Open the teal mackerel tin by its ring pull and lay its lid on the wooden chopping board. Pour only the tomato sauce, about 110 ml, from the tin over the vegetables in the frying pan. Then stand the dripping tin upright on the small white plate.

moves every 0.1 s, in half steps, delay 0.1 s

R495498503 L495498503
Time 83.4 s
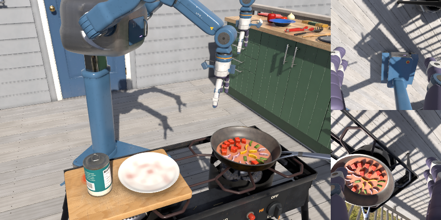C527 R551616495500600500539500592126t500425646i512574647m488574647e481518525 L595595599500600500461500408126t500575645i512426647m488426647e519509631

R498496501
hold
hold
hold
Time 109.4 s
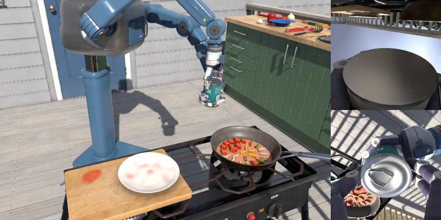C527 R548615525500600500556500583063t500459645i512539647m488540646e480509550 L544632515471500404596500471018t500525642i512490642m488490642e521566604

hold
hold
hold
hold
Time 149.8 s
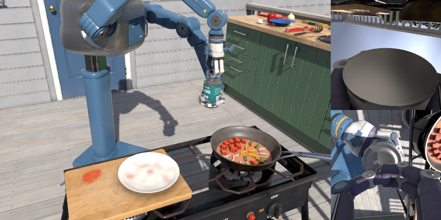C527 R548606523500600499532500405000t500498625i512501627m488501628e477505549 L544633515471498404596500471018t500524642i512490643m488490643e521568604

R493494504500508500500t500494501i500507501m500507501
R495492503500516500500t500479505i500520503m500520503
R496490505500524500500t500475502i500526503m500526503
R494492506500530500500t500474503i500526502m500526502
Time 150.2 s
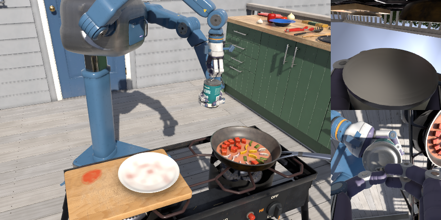C527 R547605523499600499524500403006t500487628i512511629m488511629e477505549 L544633515471498404596500471018t500524642i512490643m488490643e521568604

R493494504499534498500
R493496504501536497500t500492501
R491498505502538499500t500498501i500503500m500503500
R490498503500538500500
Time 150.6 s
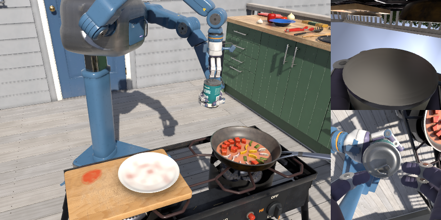C527 R547605523500600500497500400047t500467629i512531631m488531631e476504549 L544633515471498404596500471018t500524642i512490643m488490643e521568604

R493498504500536500500
R493496504500536500500t500501500i500499500
R491496505500534500500t500501500m500499500
R491498505500536500500
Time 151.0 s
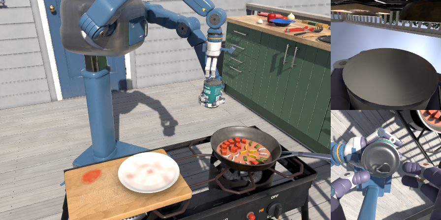C527 R546605523500600499469499405046t500468630i512531631m488531631e476504549 L544633515471498404596500471018t500524642i512490643m488490643e521568604

R491498505500536500500
R493498504502536499500
R493496504502536499500
R491496505500536500500
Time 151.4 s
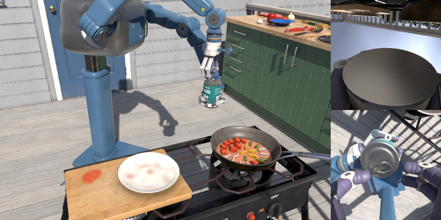C527 R546605523500600500444500417045t500468630i512531631m488531631e476503549 L544633515471498404596500471018t500524642i512490643m488490643e521568604

R491496505500536500500
R491498505499536498500
R493498504499536498500
R493496504500536500500
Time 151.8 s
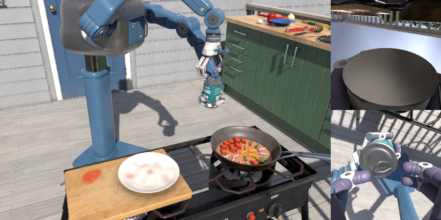C527 R545605524500600500423500436045t500468630i512531631m488531631e475503550 L544633515471498404596500471018t500524642i512490643m488490643e521568604

R493496504500536500500
R493500504500532500500
R493514504502524499500
R493524504502516499500
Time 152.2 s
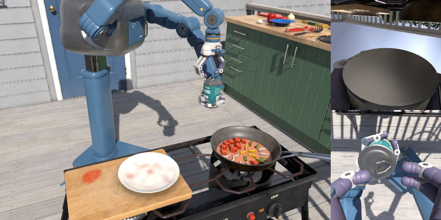C527 R544606524500600500409500458045t500468630i512531631m488531631e475502550 L544633515471498404596500471018t500524642i512490643m488490643e521568604

R495526503500508500500
R496520505
R496510505
hold
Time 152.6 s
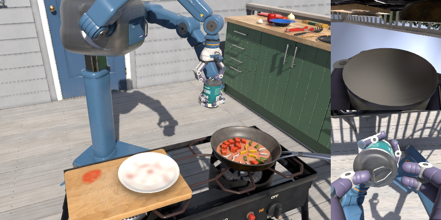C527 R544611524500600500407500464045t500468630i512531631m488531631e477505549 L544633515471498404596500471018t500524642i512490643m488490643e521568604

hold
hold
hold
hold
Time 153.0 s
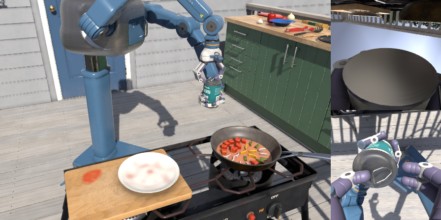C527 R544611524500600500407500463045t500468630i512531631m488531631e477505549 L544633515471498404596500471018t500524642i512490643m488490643e521568604

hold
hold
hold
hold
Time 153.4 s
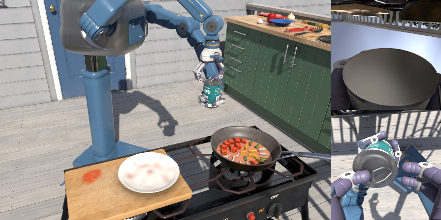C527 R544611524500600500407500463045t500468630i512531631m488531631e477505549 L544633515471498404596500471018t500524642i512490643m488490643e521568604

hold
R493498504
R489500502
R488500500
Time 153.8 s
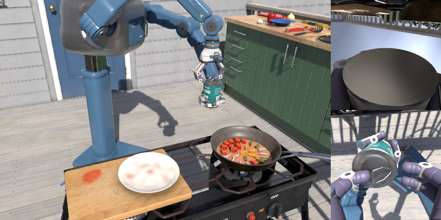C527 R544611523500600500407500463045t500468630i512531631m488531631e477505549 L544633515471498404596500471018t500524642i512490643m488490643e521568604

R486500499
R486498499
R486498499
R486496499
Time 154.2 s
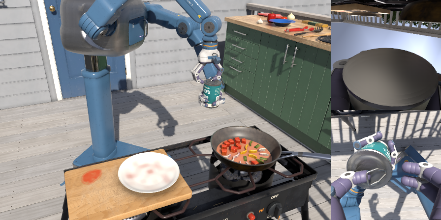C527 R542612522500600500407500463045t500468630i512531631m488531631e476504548 L544633515471498404596500471018t500524642i512490643m488490643e521568604

R487496501t500499501i500495500m500495500
R488496503
R490494503i500495500m500495500
R495492503t500499500i500495500m500495500
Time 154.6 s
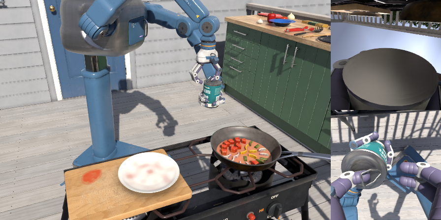C527 R540612522500600500407500463043t500467631i512527631m488527631e475503548 L544633515471498404596500471018t500524642i512490643m488490643e521568604

R495492503i500495500m500495500
R495492503i500495500m500495500
R496492505i500495500m500495500
R498490504i500495500m500495500
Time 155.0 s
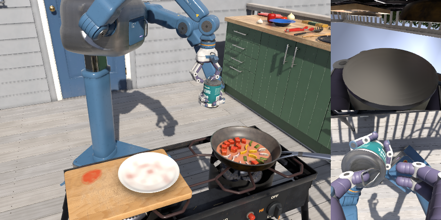C527 R540611522500600500407500463038t500466631i512522631m488522631e475502548 L544633515471498404596500471018t500524642i512490643m488490643e521568604

Ri500495500m500495500
R495494503i500495500m500495500
R495494503i500495500m500495500
Ri500495500m500495500
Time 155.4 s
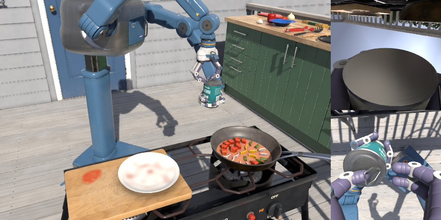C527 R540610522500600500407500463033t500466631i512516631m488516631e474502548 L544633515471498404596500471018t500524642i512490643m488490643e521568604

R496496505i500495500m500495500
Rt500500501i500495500m500495500
Ri500495500m500495500
Ri500495500m500495500
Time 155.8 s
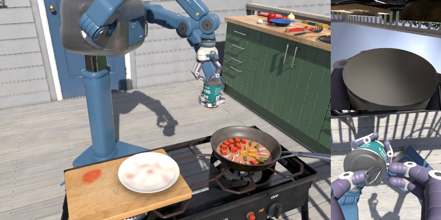C527 R540610522500600500407500463027t500466631i512511631m488511631e474502548 L544633515471498404596500471018t500524642i512490643m488490643e521568604

Ri500495500m500495500
Ri500499500m500499500
Rt500506498i500497498m500497498
Rt500504498i500498500m500498500
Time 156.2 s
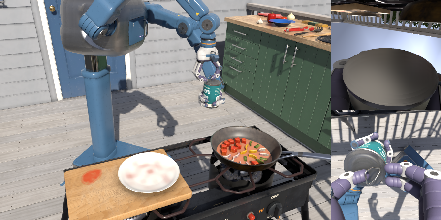C527 R540610522500600500407500463023t500466632i512507631m488506631e474502548 L544633515471498404596500471018t500524642i512490643m488490643e521568604

Rt500502499i500499500m500499500
Rt500506499i500495497m500495497
Rt500514496i500490493m500490493
Rt500519492i500487490m500486490
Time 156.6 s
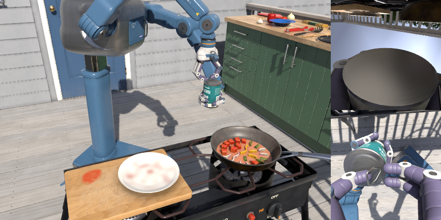C527 R540610522500600500407500463015t500471630i512503629m488503629e474502548 L544633515471498404596500471018t500524642i512490643m488490643e521568604

Ri500490493m500489493
R495498503t500515491i500493497m500493497
Rt500512493i500492499m500492498
Rt500511494
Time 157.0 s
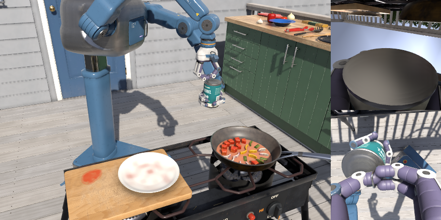C527 R540610522500600500407500463000t500484626i512494622m488494623e474502548 L544633515471498404596500471018t500524642i512490643m488490643e521568604

Rt500509495m500492497
R499494505t500508496
hold
hold
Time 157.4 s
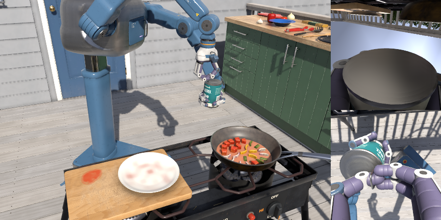C527 R539610522499600500407499463000t500489625i512492625m488492625e474502548 L544633515471498404596501471018t500524642i512490643m488490643e521568605

Rt500509494i500494496
R498494504
R495494503
R492492502
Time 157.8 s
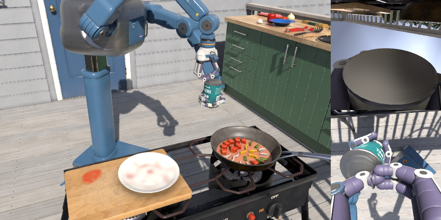C527 R539610522499600500407499463000t500490625i512492625m488493625e474502548 L544633515471498404596501471018t500524642i512490643m488490643e521568605

R491492501 L489494502
R489492502
R489492502
R489490502
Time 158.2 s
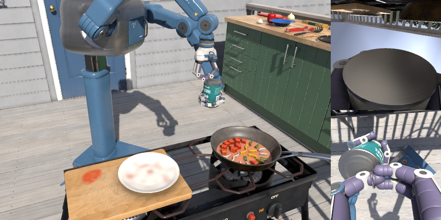C527 R538610521500600500407500463000t500490625i512492625m488492625e474501548 L544633515471498404596500471018t500524642i512490643m488490643e521568604

R492488502
R495486503i500498496m500498496
R498484504
R498482504
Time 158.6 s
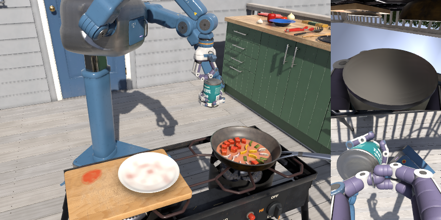C527 R537609521499600500407499463000t500490626i512492625m488493625e473501548 L544632515471499404596500471018t500524642i512490643m488490643e521567604

R497482502i500497497 Lt500474490i500518493m500518492
R497488502t500507496
R497490502m500496498
R497490502t500506496
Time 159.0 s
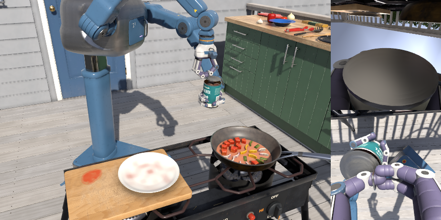C527 R538606521500600500407500463000t500492624i512494624m488494624e472500548 L544633515471498404596500471017t500525642i512490642m488491642e521568604

R498490504
R498490504m500496497
R497490502
hold
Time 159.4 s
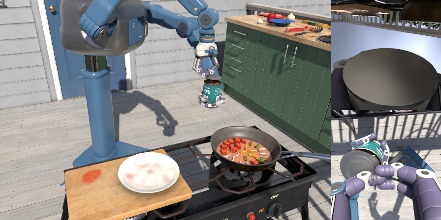C527 R538605520500600500407500463000t500492624i512494624m488494625e471499548 L544633515471498404596500471017t500525642i512490642m488491642e521568604

hold
R496496505
hold
hold
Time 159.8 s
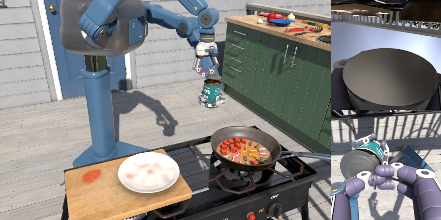C527 R538604520500600500407500463000t500492624i512494624m488494624e471499548 L544633515471498404596500471017t500525642i512490642m488491642e521568604

hold
hold
hold
hold
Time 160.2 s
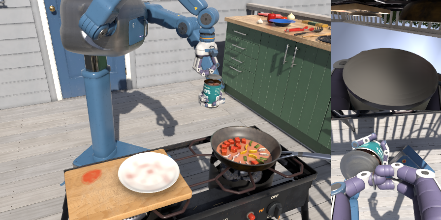C527 R538604520500600500407500463000t500492624i512494624m488494624e471499548 L544633515471498404596500471017t500525642i512490642m488491642e521568604

hold
hold
hold
hold
